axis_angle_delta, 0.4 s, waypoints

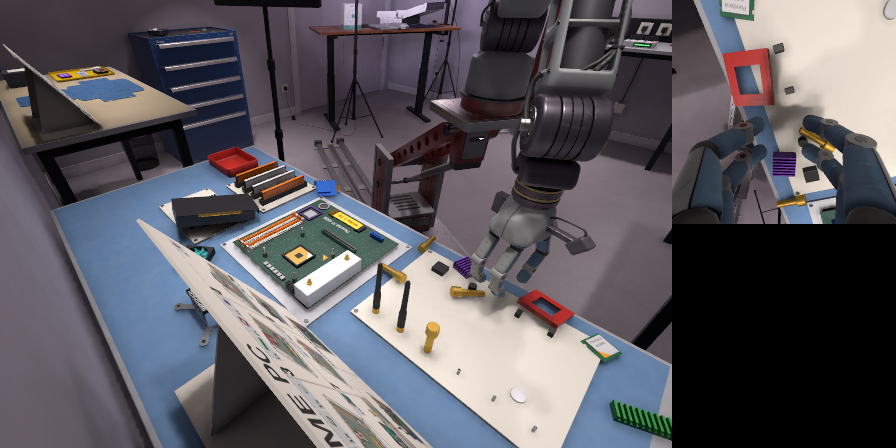R 726 -277 44, -1 0 -100, 28 -96 0, 42, tips 18 -29 147, 18 29 147, -18 29 146, -18 -29 146. Base. Camera 1050 -637 439, -79 18 -59, 23 97 -1

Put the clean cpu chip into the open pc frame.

position: 11.4 8.6 0.0; rotation: 0.00 -0.08 -1.00 8.5; gripper: 4.2; thumb: 0.0 0.0 0.0; index: 0.0 0.0 0.0; middle: 0.0 0.0 0.0; ring: 0.0 0.0 0.0
